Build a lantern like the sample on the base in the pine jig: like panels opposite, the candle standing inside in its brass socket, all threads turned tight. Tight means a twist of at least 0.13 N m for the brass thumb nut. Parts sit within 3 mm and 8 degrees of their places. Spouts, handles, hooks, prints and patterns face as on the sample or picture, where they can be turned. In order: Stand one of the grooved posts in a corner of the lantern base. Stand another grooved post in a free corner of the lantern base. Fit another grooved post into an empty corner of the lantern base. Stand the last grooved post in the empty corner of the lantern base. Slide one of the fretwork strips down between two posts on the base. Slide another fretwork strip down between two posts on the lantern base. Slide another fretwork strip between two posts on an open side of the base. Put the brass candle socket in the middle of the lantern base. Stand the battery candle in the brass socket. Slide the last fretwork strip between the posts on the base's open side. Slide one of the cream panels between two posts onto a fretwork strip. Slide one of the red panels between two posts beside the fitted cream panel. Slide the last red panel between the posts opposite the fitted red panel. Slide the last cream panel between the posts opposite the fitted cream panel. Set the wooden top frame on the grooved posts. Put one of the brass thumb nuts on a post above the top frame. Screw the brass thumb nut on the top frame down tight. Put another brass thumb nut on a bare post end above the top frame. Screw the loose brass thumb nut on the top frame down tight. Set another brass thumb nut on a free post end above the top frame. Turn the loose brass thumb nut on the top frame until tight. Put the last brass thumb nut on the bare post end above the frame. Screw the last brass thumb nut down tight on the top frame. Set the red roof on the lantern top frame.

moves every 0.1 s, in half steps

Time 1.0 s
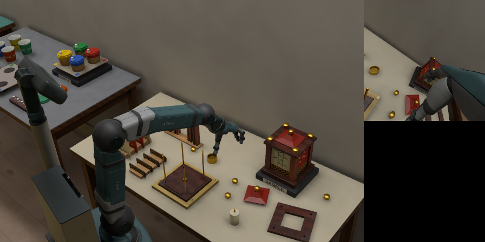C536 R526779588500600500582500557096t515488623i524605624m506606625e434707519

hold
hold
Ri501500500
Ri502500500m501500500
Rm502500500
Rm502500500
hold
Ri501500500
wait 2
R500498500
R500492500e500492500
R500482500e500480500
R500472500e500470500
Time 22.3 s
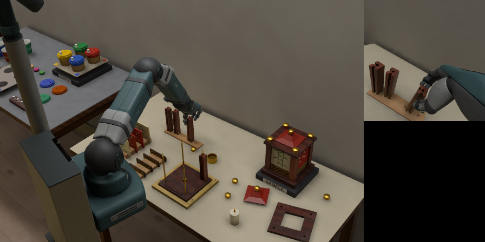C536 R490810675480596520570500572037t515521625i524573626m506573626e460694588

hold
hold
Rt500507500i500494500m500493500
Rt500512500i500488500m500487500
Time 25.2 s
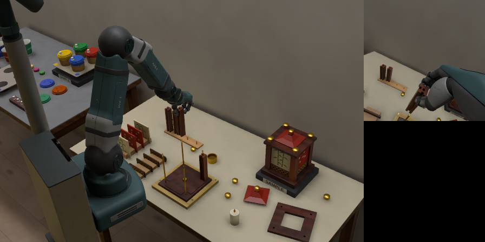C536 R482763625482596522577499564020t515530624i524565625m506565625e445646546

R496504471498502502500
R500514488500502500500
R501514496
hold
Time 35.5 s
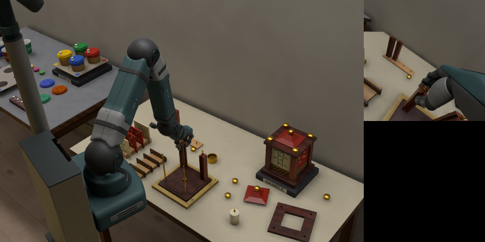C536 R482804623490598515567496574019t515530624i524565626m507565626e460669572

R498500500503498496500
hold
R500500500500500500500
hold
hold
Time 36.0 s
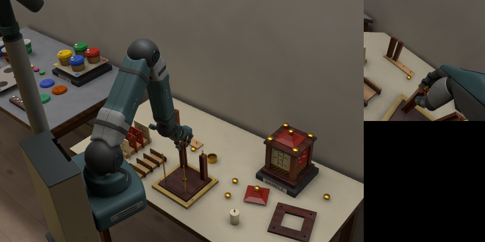C536 R482804623491598516566494575019t515530624i524565626m507565626e460669572

R500500500506502499500
R500502500512506498500
R500504500512508502500
R502504500508508503500
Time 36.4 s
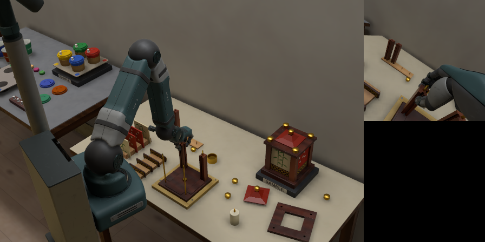C536 R482805623491597522569490572019t515530624i524564626m507565626e461671573

R502504500503506505500
R502504500501506504500t501504499
R500506500500500500500
R500506498497494495500
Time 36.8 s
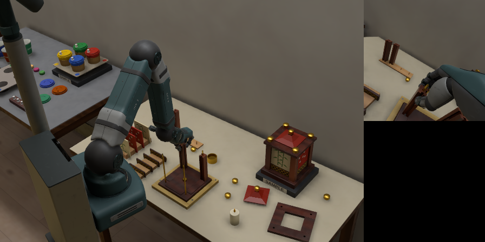C536 R482806623490597524571490570019t515530624i524564626m507564626e461672574

R500504500497494495500
hold
R500502500500498498500
hold
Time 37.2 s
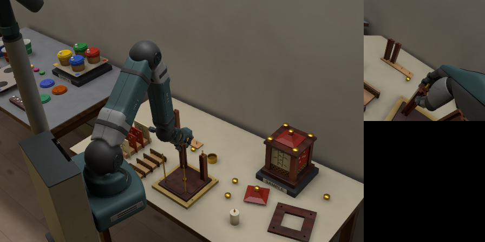C536 R482806623492597522569489572019t516530624i524564626m507564626e461672574

hold
Rt500502500
Rt500501500i500499500m500499500
Rt500499500i500501500m500501500
Rt500497500i500504500m500504500
Rt500495500i500506500m500506500
Rt500494500
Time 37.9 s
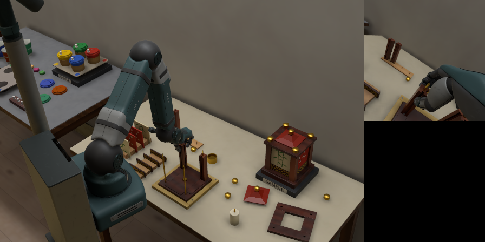C536 R482806623492597522568489572028t516526624i524569626m507569626e462672574

Rt499497500i500502500
hold
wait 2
R500476500
R500452500
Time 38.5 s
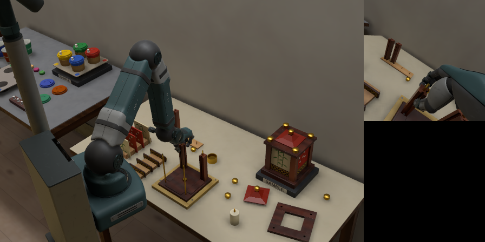C536 R482804623492597522568489572031t515524624i524570626m507570626e461671573

R500436500
R499436506
R498456530500498502500
R494480556499496504500t500497500i500503500m500503500
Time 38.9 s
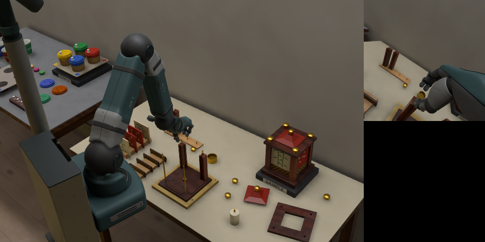C536 R482792625491597522568489573031t515524624i524570626m507570626e456661566

R490498581499494504500
R488504597499492506500t500497500
R487506603499492506500m500501499
R489506603499494506500
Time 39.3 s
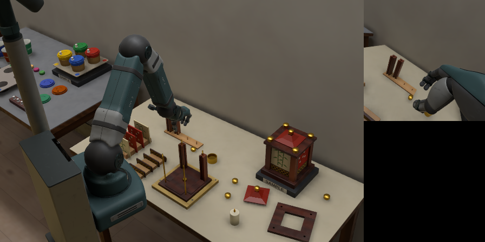C536 R480792642487597521565492575037t515521624i524573626m507573626e454666572

R489506603499494506500
R487506605499496506500
R487506605499496506500
R487508603499496504500
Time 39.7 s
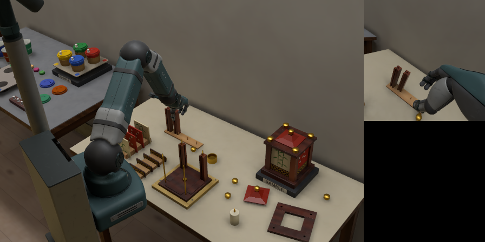C536 R477794666482597518562497578037t515521624i524573626m507573625e453676581

R489508603499498504500
R488508599499498504500
R490512579501498504500
R494518558502500502500
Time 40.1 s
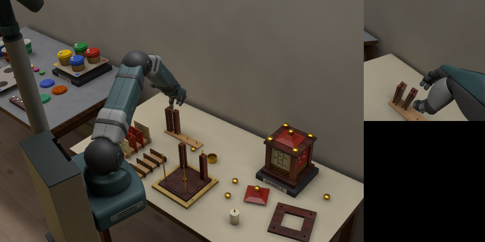C536 R475796687478596517561500579037t515521624i524573626m507573625e451689589

R497522532
R500522512
R500514502
R500506498
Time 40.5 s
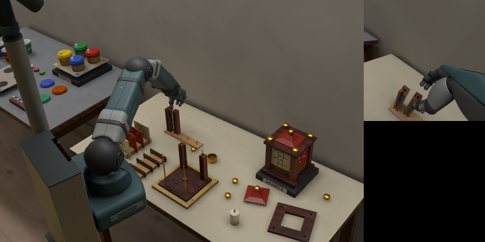C536 R474800691478596517561500579037t515521624i524573626m507573625e451695592

R500500498500500500500
hold
R502500500
hold
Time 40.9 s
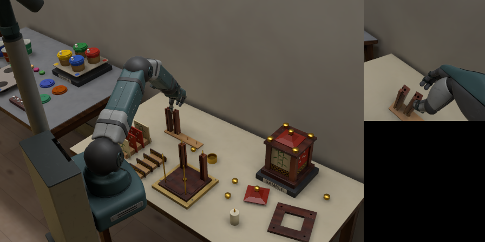C536 R474801691478596517561500579037t515521624i524573626m507573625e451695592

R500500500
hold
R500500500
R500512500
R500524500
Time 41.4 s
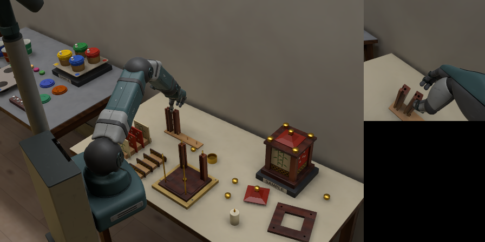C536 R474802691478596517561500579037t515521624i524573626m507573625e452696592

R500536500
R500542498
R500536498
R502522500
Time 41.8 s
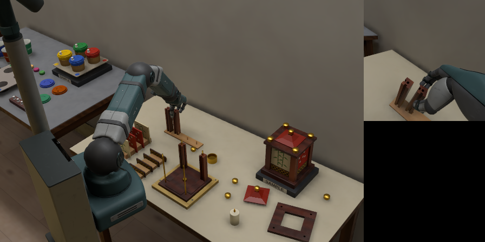C536 R474810691478596517561500579037t515521624i524573626m507573625e452701594

R502508500
R500504498
hold
Rt500506500i500493499m500495500
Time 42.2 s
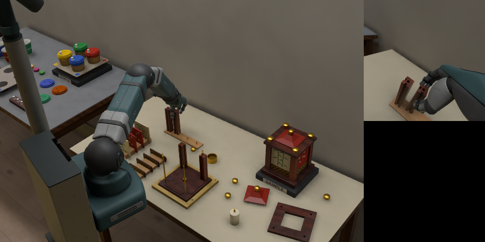C536 R474811691478596517561500579037t515521624i524573626m507573625e452702594

Rt500512500i500487499m500488500
Ri500489500
Rt500503499i500499500m499499500
Rt500502499i500500499m499501500
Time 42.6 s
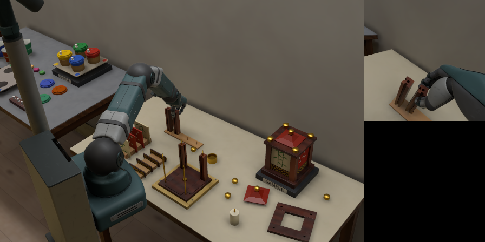C536 R474811691478596517561500579020t515529625i524563626m507564625e452702594

Rt500505499i500498499m500499499
Rt500504500
Ri499497500
hold
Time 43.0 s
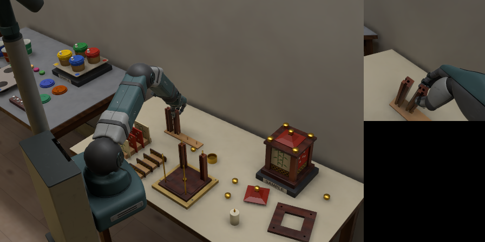C536 R474811691478596517561500579019t515530625i524564625m507565625e452702594

Rt501503499
hold
R500496500
R500482500
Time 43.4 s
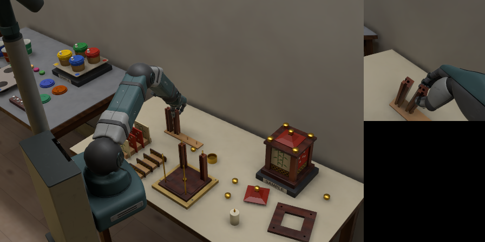C536 R474810691478596517561500579019t515530624i524563625m507565625e452702594

R500464500
R500444500
R500428498
R499414494
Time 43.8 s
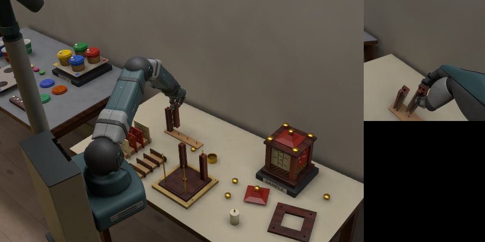C536 R474798691478596517561500579019t515530624i524563625m507565625e451694591

R498404488
R494402475
R489404462
R487412450
